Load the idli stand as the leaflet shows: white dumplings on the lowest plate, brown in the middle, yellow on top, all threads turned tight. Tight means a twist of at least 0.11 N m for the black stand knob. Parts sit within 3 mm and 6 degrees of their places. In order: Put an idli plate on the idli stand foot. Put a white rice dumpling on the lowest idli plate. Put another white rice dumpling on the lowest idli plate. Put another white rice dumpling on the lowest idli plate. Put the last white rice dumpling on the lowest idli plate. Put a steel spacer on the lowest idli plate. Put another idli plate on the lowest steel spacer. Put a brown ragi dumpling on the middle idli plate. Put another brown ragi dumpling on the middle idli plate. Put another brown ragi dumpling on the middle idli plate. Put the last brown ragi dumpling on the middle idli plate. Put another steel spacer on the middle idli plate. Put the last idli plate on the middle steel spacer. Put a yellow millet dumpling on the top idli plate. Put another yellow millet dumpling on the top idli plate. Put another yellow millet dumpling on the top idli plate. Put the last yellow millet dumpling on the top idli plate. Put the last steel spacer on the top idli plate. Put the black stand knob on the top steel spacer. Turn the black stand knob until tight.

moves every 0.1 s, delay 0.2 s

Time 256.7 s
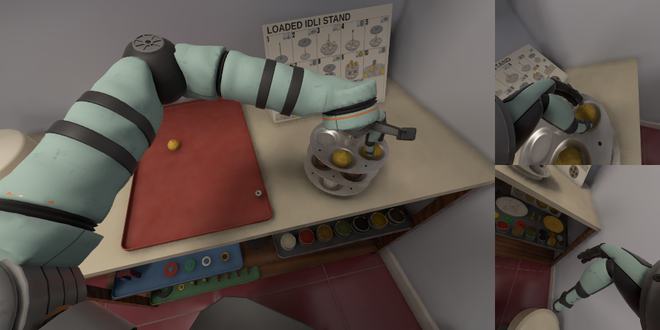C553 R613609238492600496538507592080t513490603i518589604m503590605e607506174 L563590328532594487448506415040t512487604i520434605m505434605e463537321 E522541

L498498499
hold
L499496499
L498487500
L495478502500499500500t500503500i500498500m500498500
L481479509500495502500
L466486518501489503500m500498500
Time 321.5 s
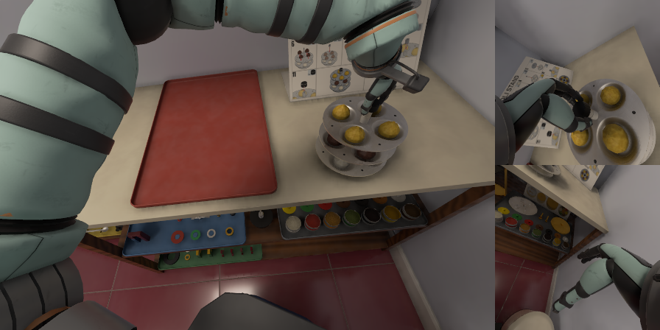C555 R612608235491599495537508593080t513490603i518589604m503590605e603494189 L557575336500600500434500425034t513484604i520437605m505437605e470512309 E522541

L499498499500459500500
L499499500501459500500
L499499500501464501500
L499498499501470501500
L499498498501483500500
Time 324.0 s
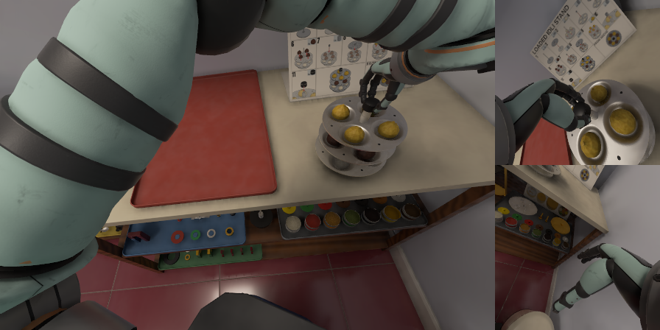C555 R612608235491599496537508593080t513490603i518589604m503590605e602494189 L557575337500600500513500401022t514477604i520443605m505442605e489511297 E522541

L498500499500520500500
L498500499500521500500
L498500499500521500500
L498500499500519500500t496484495i498510497
L499500499499516500500e488508512
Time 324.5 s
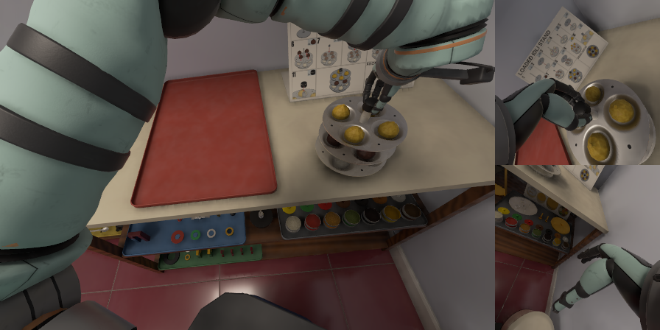C555 R612608235491599496537508593080t513490603i518589604m503590605e603494189 L557575337500600501476501403022t517477604i521443605m505443605e480509303 E522541

L499500499499510500500t494484495
hold
hold
Lt496488497i499507498m500506498
Lt498496499i500503499m500502499
Lt500501500i500499500m500499500
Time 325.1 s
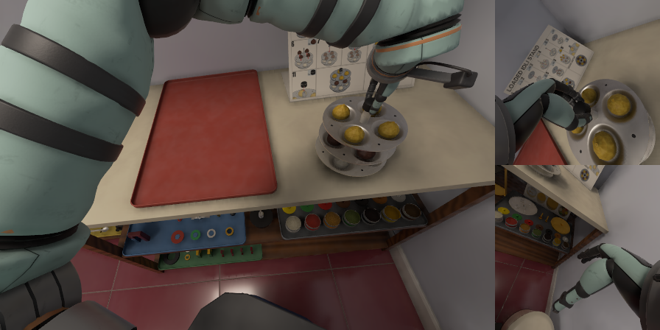C555 R612608235491599496537508593080t513490603i518589604m503590605e603494189 L557575337500600500462500407022t517477604i520442605m504443605e476510306 E522541

Lt500501500i500499500
Lt500502500i500498500m500498500
hold
Lt500502500
Lt500501500m500499500
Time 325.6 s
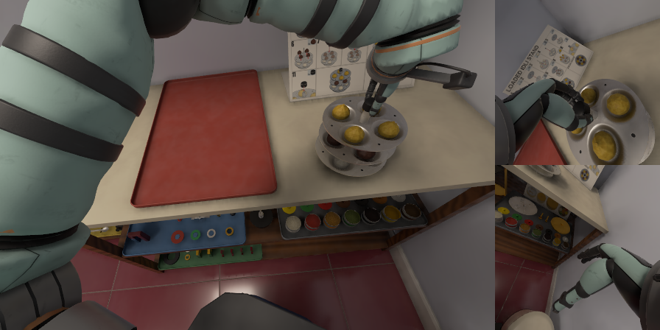C555 R612608235491599496537508593080t513490603i518589604m503590605e603494189 L557576336500600500462500408028t517480604i520440605m504440605e476510306 E522541

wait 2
L498497499t495497500i500505500m501504500
L498496499
Li500502500m501504500
Lt499501501m501500500
Lt501494499i499505499m500503499
L498498499500501499500t502486496i499508498m500507497
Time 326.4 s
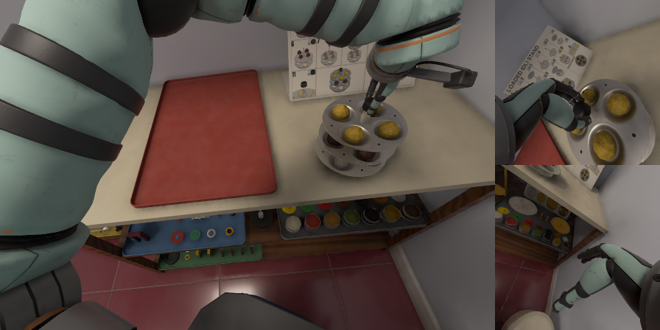C555 R612608235491599495537508593080t513490603i518589604m503590605e603494189 L557575336500600500462500408026t513479604i521441606m505441606e476510305 E522541

L499499499500506499500t501482494i498511497m499509496
L498500499500513500500t501484495
L498500499500518500500t501483495i498511497m500510497
L499500499500520500500t500484495
L499500499500521500500t498484495m501508498
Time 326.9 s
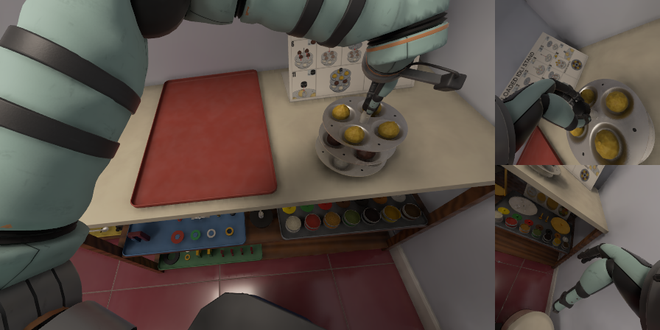C555 R612608235491599496537508593080t513490603i518589604m503590605e603494189 L557575337500600500446500416022t515477604i520442605m504442604e472511308 E522541

L499499499500521500500
L498500498500519500500
L498499499500516499500t494484495
L498499499500509499500
L498499499500503500500
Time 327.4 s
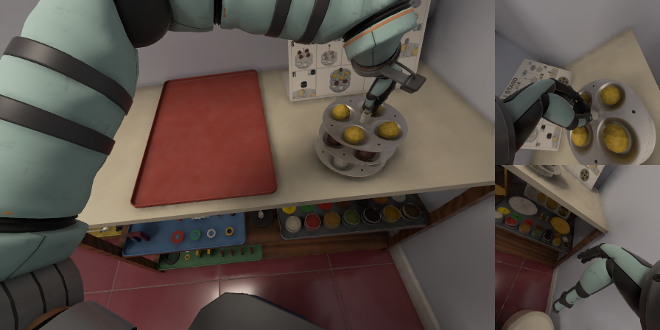C555 R612608235491599496537508593080t513490603i518589604m503590605e603494189 L557575337500600501422500438022t517477604i519442605m505443605e467514312 E522541

hold
Lt492484495i500511497
Lt496488497i500508498m500506498
Lt498496499i500503499m500502499
Lt500501500i499499500m500499500
Lt500501500i499499500m500499500
Lt499502500i499498500m500498500
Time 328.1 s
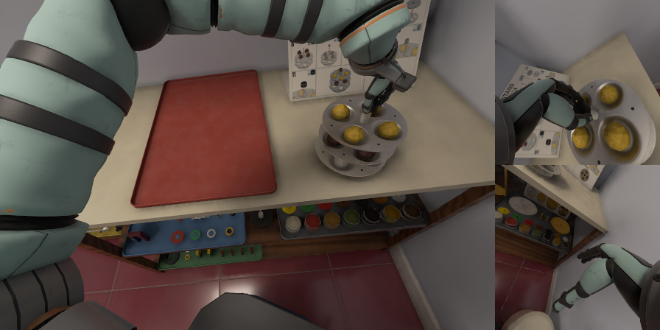C555 R612608235491599496537508593080t513490603i518589604m503590605e603494189 L557575337500600500419500441023t518477604i520442605m505442605e465516313 E522541

Lt499502500
L499499499i500499500
Lt500501500m500499500
hold
Lt499501500
Lt497502500
L498497499t496505500i501497500m501497500
L498490499t497510500i501492500m501492500
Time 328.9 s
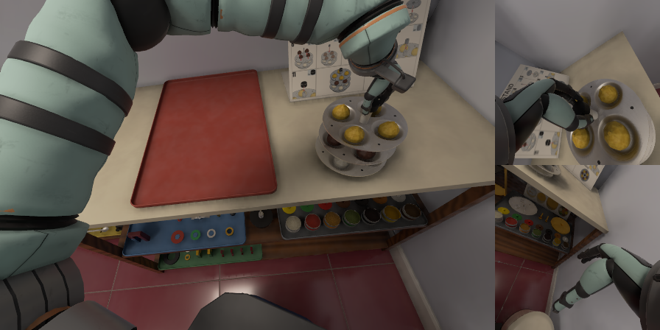C555 R612608235491599496537508593080t513490603i518589604m503590605e603494189 L557576337500600500419500442028t517480604i519439605m505439605e465516313 E522541

L498481499t498514500i501487500m500487500
L493473497500497500500t499512500i500488500m500488500
L486468494500494500500t499508500i500493500
L474469490500488500500m500497500
L465474485499483500500
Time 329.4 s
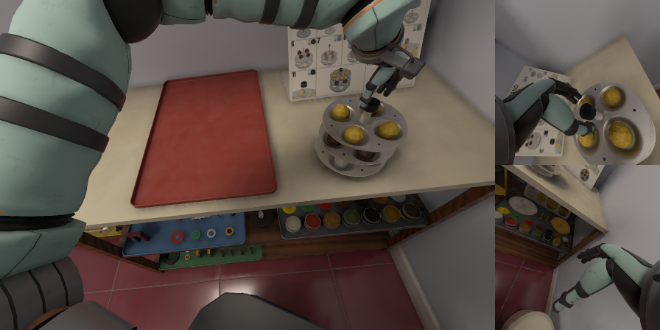C555 R612608235491599496537508593080t513490603i518589604m503590605e603494189 L555567336500600500421500439056t513494604i520426606m505426605e462510311 E522541

L463479482499482500500
L466483481500483501500
L473486484500486501500
L480489489499490501500
L489493494499494501500
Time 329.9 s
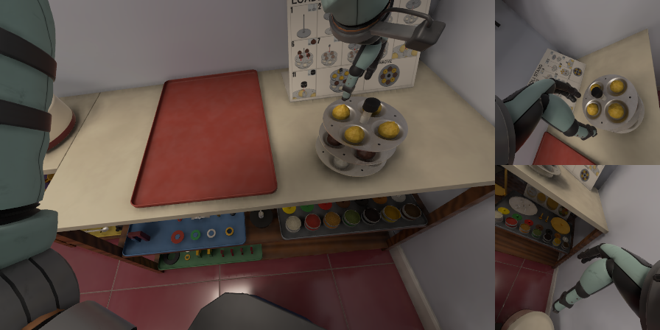C555 R612608235491599496537508593080t513490603i518589604m503590605e603494189 L539555327501600501442501419060t512497604i520425606m505424605e450496305 E522541

hold
hold
L498499500
hold
hold
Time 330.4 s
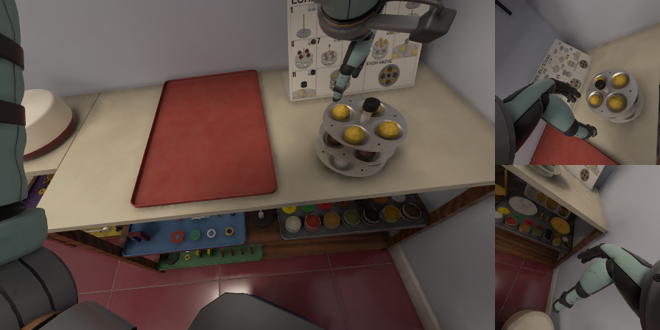C555 R612608235491599495537508593080t513490603i518589604m503590605e603494189 L535553325500600500448500415060t512497604i520425606m505424605e448495303 E522541

hold
hold
hold
hold
hold
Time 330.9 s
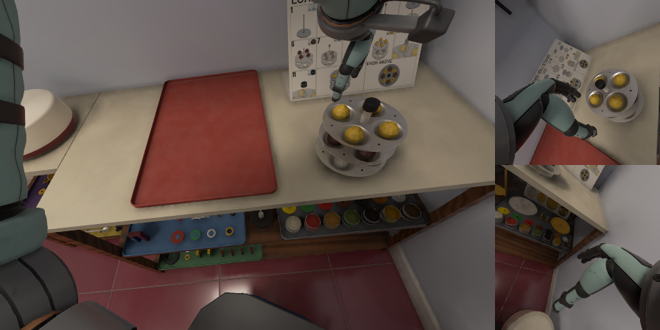C555 R612608235491599496537508593080t513490603i518589604m503590605e603494189 L535553326500600500448500415060t512497604i520425606m505424605e448495303 E522541

hold
hold
hold
hold
hold
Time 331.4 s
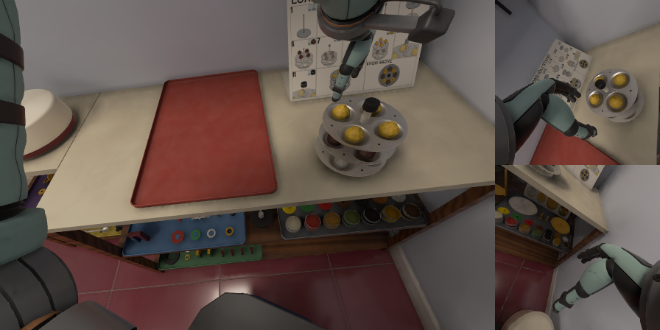C555 R612608235491599496537508593080t513490603i518589604m503590605e603494189 L535553326500600500448500415060t512497604i520425606m505424605e448495303 E522541

done
